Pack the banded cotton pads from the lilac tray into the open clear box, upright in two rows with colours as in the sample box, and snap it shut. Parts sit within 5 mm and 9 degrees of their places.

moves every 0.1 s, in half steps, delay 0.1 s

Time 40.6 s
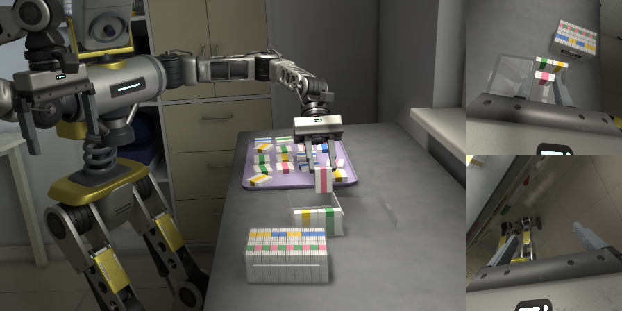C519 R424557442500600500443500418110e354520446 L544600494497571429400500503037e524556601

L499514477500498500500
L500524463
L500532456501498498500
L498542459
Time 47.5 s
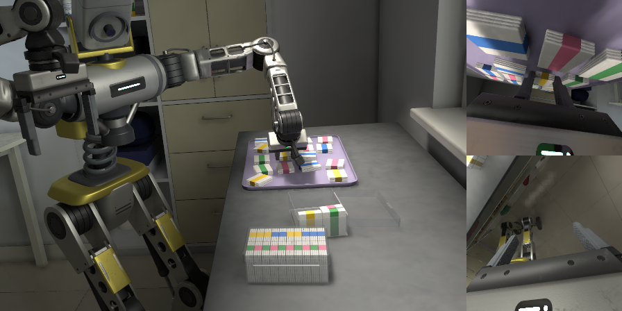C519 R424557442500600500443500418110e354520446 L532622591498571570400500497037e522546613

L499428453477500501500
L500436431468500499500e494464505
L500442421466500500500
L500448418463500500500
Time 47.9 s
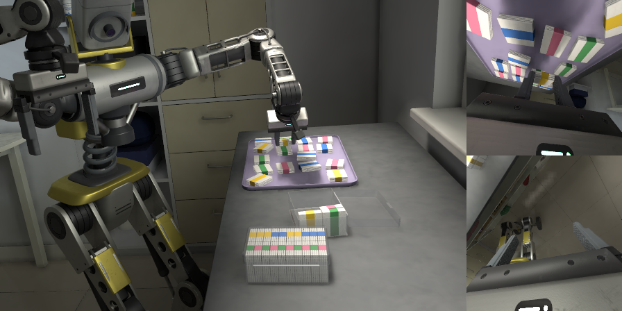C519 R424557442500600500443500418110e354520446 L532607577498585553400500497037e521538615

L501456420463500500500
L501464420463502500500
L500474418463502500500
L498480420463500500500
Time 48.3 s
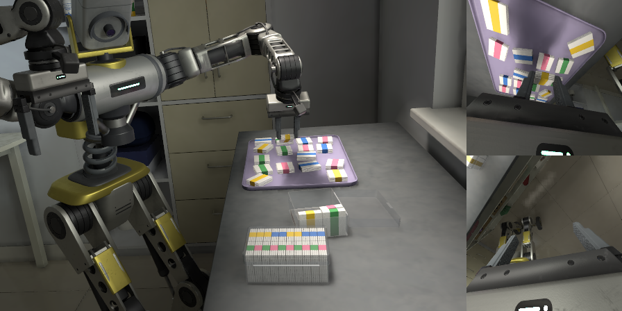C519 R424557442500600500443500418110e354520446 L532599559498596527400499498037e520536615

L500488421463500500500
L500492421462500498500e502502494
L499496423464502499500e502500494
L499500426466502500500
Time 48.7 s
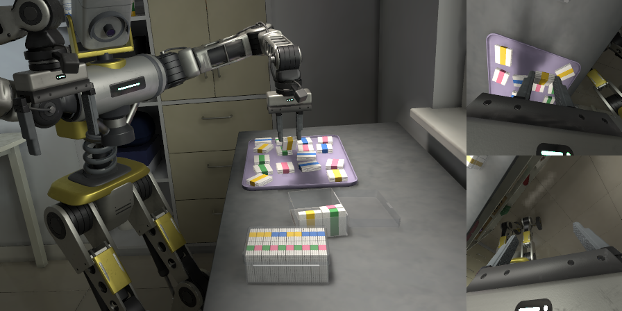C519 R424557442500600500443500418110e354520446 L531597542499600500400499499037e521536613

L500504424463500500500
L502504422463500500500
L501504420461500499500
L500506418461502499500
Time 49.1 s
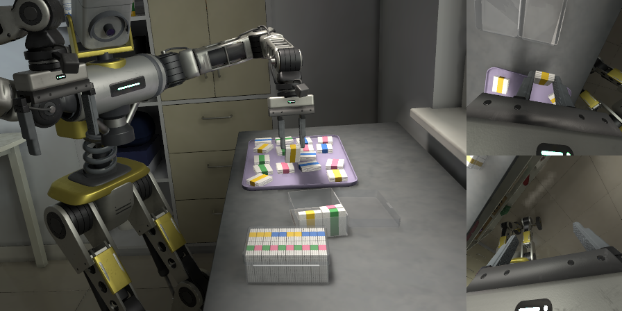C519 R424557442500600500443500418110e354520446 L532597525499596472400499500037e522540611

L500508421462502498500
L500508421464500499500
L501510420463500500500
L500512421463500500500e504526484
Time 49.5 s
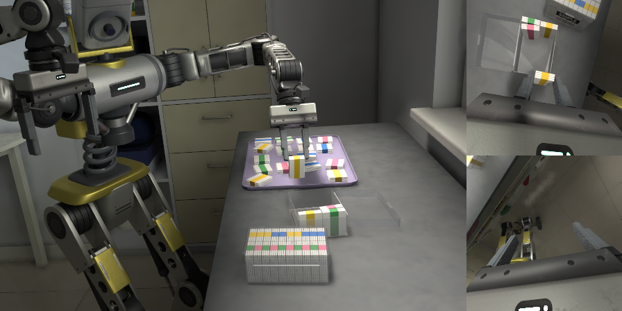C519 R424557442500600500443500418110e354520446 L532599507499585447400499501037e523546607

L499510430466502500500
L500508441471502499500
L501506464481500499500
L500504483491500499500
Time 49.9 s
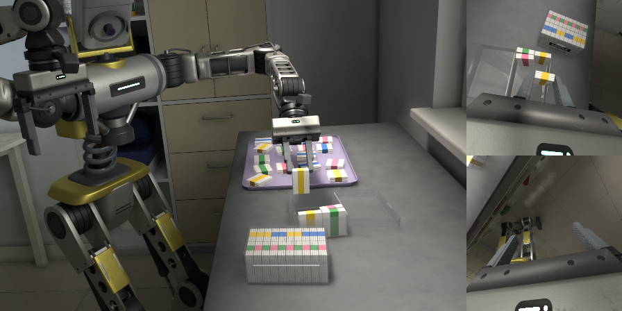C519 R424557442500600500443500418110e354520446 L532601494499572431400500502037e524551603

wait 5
L499500502
hold
hold
hold
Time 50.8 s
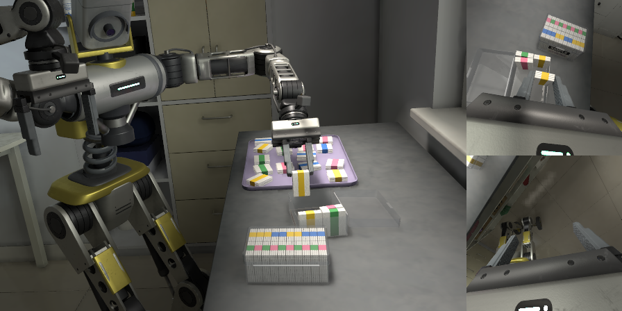C519 R424557442500600500443500418110e354520446 L531601494499571430400500502037e524551603

L501504491500498500500
L504508478500496500500
L504516464500496500500
L505520455500494500500
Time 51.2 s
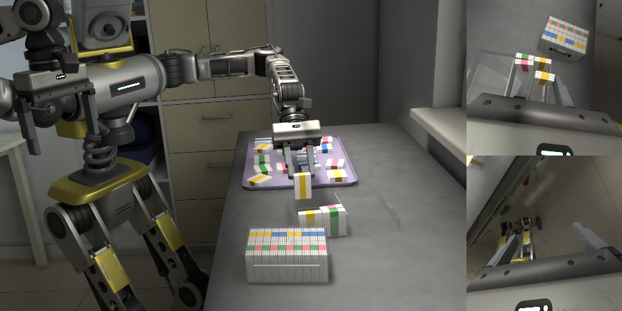C519 R424557442500600500443500418110e354520446 L532603489500571430400500500037e524552599

L504526456
L504532464500496500500
L504536471
L502534477
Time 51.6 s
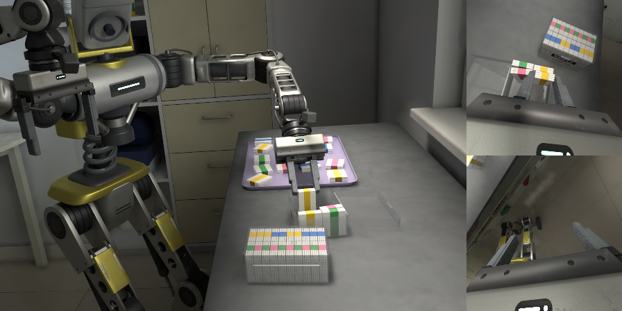C519 R424557442500600500443500418110e354520446 L533610481502571430400500497037e524556590

L499524484
L499512492
L502504497
hold
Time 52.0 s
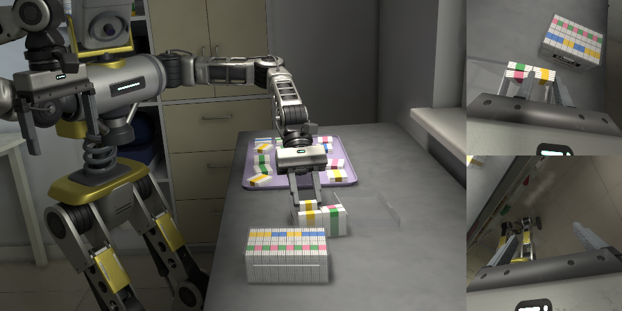C519 R424557442500600500443500418110e354520446 L533613479502571430400500497037e523558587

L500500500
hold
hold
L500500500500500500521
hold
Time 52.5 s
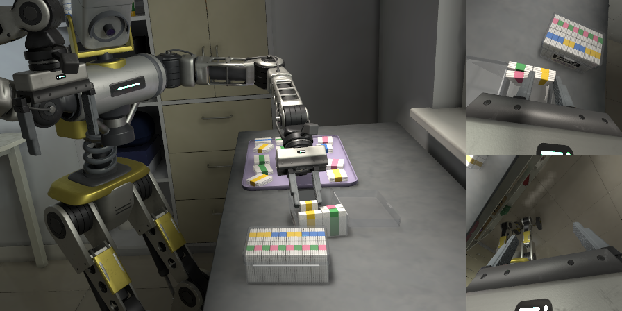C519 R424557442500600500443500418110e354520446 L533613478502571430400500497046e523558587

hold
hold
L500496500
L500486500
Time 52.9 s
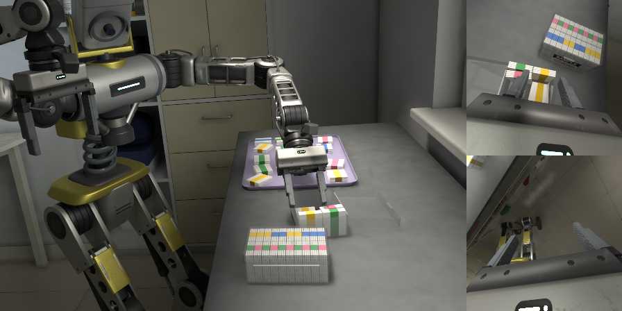C519 R424557442500600500443500418110e354520446 L533613478502571430400500497058e523558587

L500474503500498503500
L503464512500490510500
L509464521500484517500
L513480529499478522500
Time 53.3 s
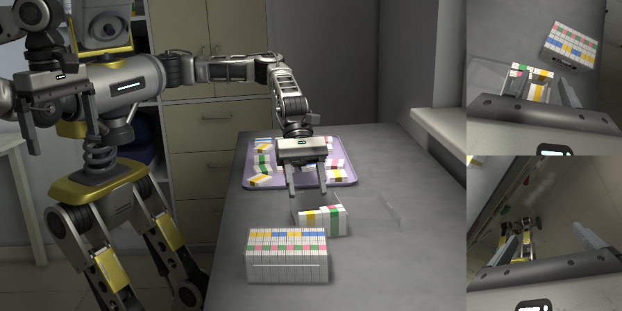C519 R424557442500600500443500418110e354520446 L534606481502571430401493490058e524555590

L514492532500474524500e502488531
L513498534500474527500
L511498533500474527500
L513498534500474527500
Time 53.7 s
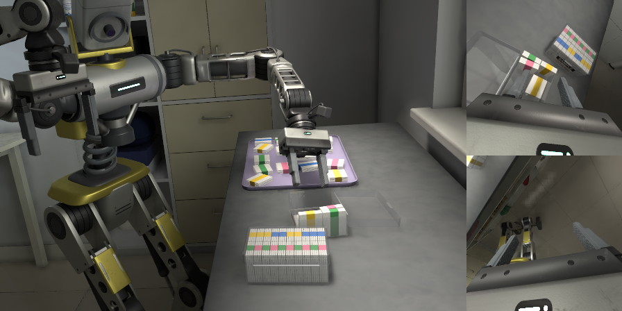C519 R424557442500600500443500418110e354520446 L537605488502572430408474471058e524553597

L513498534501474526500
L514500532501474526500
L514498532500474527500
L513498534500474527500
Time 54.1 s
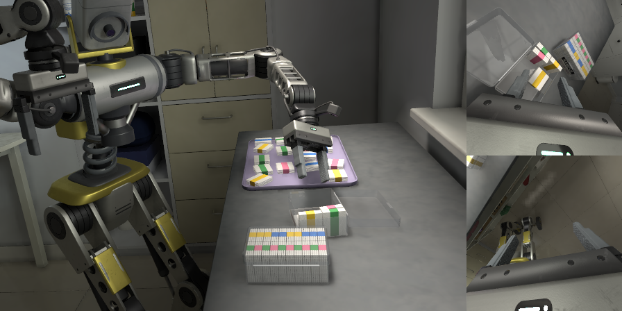C519 R424557442500600500443500418110e354520446 L540605496501572431423457453058e524553603

L513500534501474526500
L514500532500474524500
L514498532500474524500
L513498534501476526500
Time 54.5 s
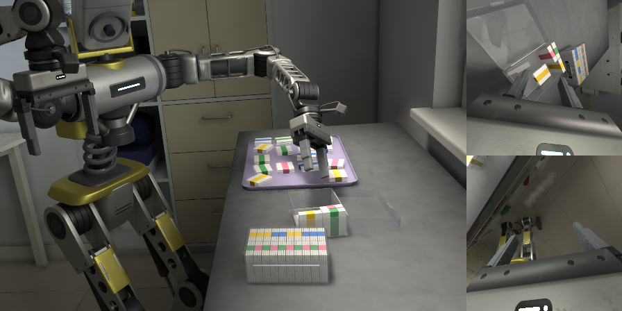C519 R424557442500600500443500418110e354520446 L543605503501572431444443440058e523553610

L513498534500476527500
L514500535500474527500
L513500534501474526500
L512500531501474526500
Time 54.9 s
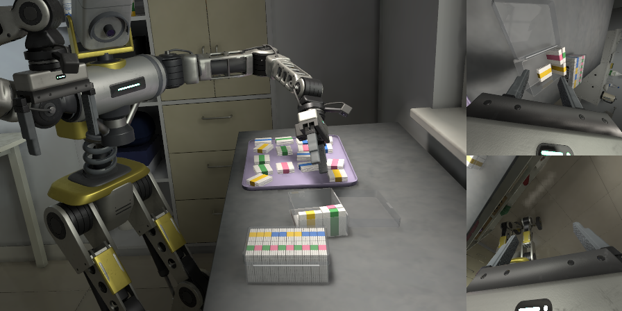C519 R424557442500600500443500418110e354520446 L546604511500573431469435431058e522553615

L514500532501474526500
L514500532500474527500
L514500535499474526500
L513502534500474524500
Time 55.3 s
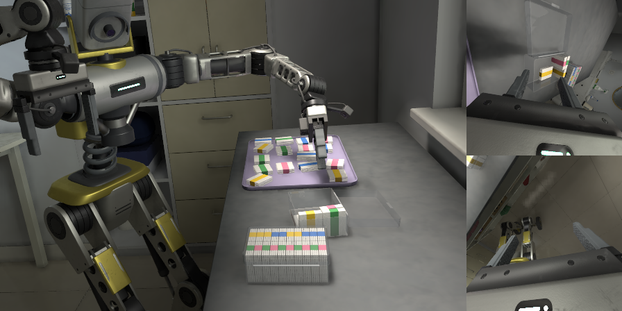C519 R424557442500600500443500418110e354520446 L549604518499573431497431428058e520553621

L511502533501474526500e494492518
L514504532501474526500
L515504533501474526500
L513506534500476527500
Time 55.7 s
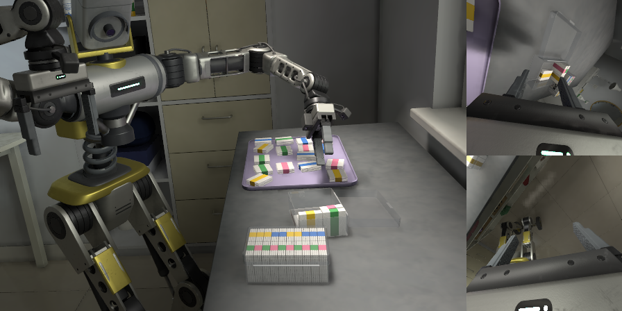C519 R424557442500600500443500418110e354520446 L552605525498573431525434429058e518552625

L511506533500476527500
L513506534501474526500
L514508532501474526500
L515510533501474526500
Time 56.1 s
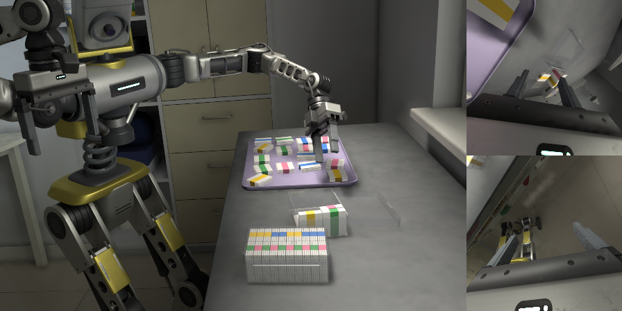C519 R424557442500600500443500418110e354520446 L554606532497572431551442437058e517553629

L513510534501474526500
L513512534500474524500
L513512534499474526500
L514512532500474527500
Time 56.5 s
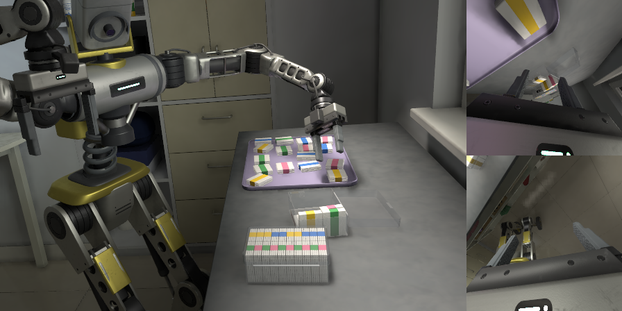C519 R424557442500600500443500418110e354520446 L557609540496572430573454449058e515554633

L514512532501474526500
L513514534501474526500
L513516534500474527500
L513516534500474527500
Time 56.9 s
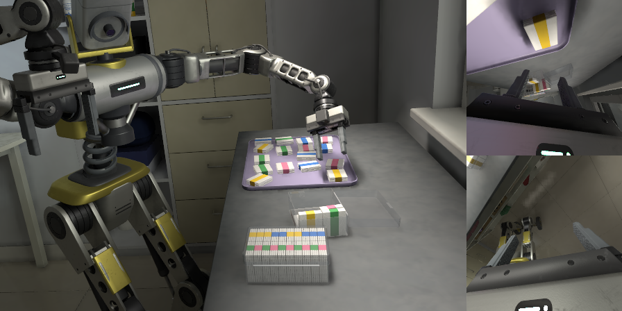C519 R424557442500600500443500418110e354520446 L560612547496571430589471466058e513554635

L513516534501474526500
L513518534501474526500
L514518532500474524500
L513516529501478523500
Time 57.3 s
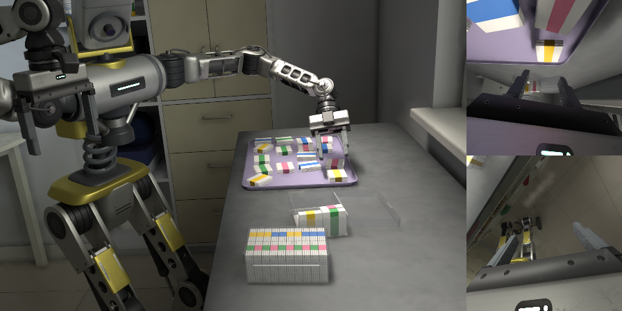C519 R424557442500600500443500418110e354520446 L563616555496571429598490485058e512555637

L510512524500482520500
L505508513499488512500
L503504507499494504500
hold
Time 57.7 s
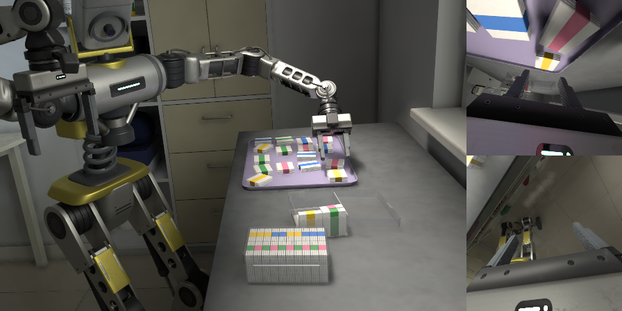C519 R424557442500600500443500418110e354520446 L565617558496570429600500494058e512556638

L500500500
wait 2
L500488500500500500508
L500474497501502498500
L493458485503508495500
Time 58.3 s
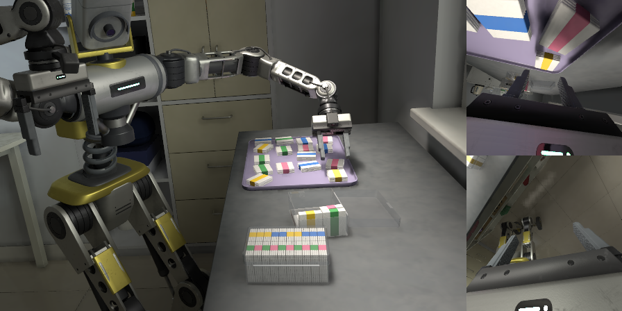C519 R424557442500600500443500418110e354520446 L565617558496570429600500494058e511556638

L487450471506516492500
L482454457509524487500
Re500500500 L477466449510528485500e518478471
L476472448512530484500
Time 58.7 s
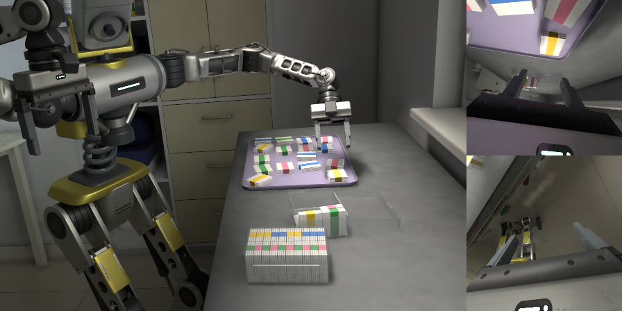C519 R424557442500600500443500418110e354520446 L561606551492574434598493480066e514551634

L475474445510530483500
L475480445510530483500
L477482446510532483500
L475486445512532484500
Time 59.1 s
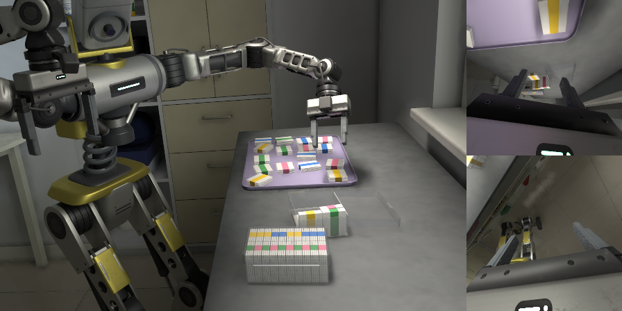C519 R424557442500600500443500418110e354520446 L556601539488581443589483457066e518548625

L475490445512530484500
L477494446510530483500
L477498449509530484500
L477500449509528484500
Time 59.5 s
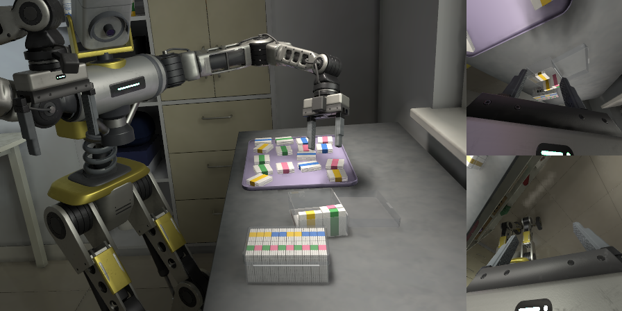C519 R424557442500600500443500418110e354520446 L551599527486587453574477436066e522545614

L477504449510528485500
L476508448512530484500
L477514446510530483500
L477518446510530483500
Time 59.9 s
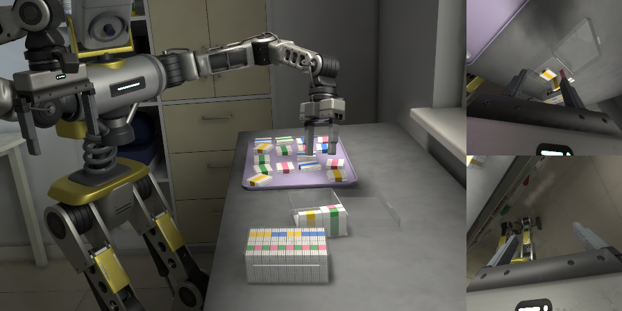C519 R424557442500600500443500418110e354520446 L546600516487592463554475420066e524543600

L476522448510530483500e499490433
L474524447510530483500
L477526446510530483500
L477532446512530484500
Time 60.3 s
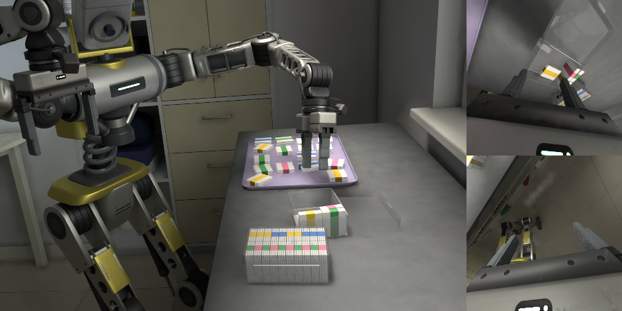C519 R424557442500600500443500418110e354520446 L540605504492596473531477408066e523542585

L476534448510530485500
L478532452508526486500
L484528461507522487500
L490518476504514491500
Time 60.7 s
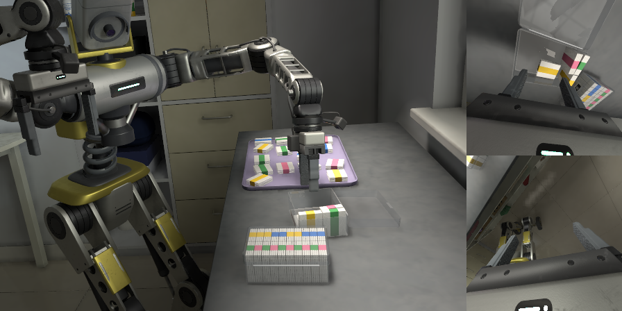C519 R424557442500600500443500418110e354520446 L535612493498598481508482402066e520545571

L495508489
L498502496501502498500
hold
hold
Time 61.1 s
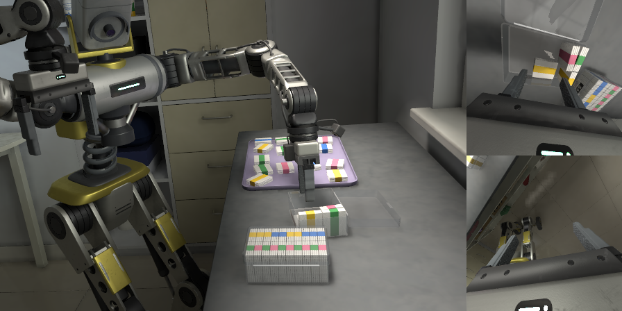C519 R424557443500600500443500418110e354520446 L534614491501599483502483401066e519545569

hold
L501512498
L502528494497498500500
L501544491
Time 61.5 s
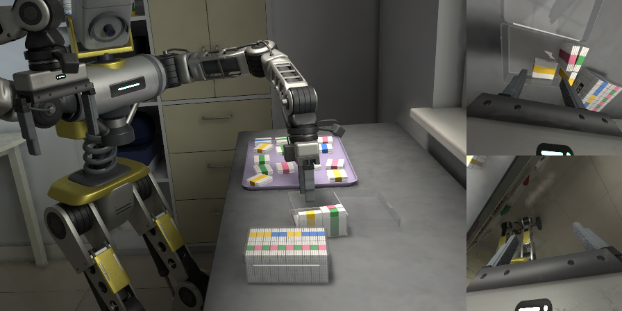C519 R424557442500600500443500418110e354520446 L535616490501599483503483401066e519547568

L501550488
L500544490
L502534494
L502524497504500501500
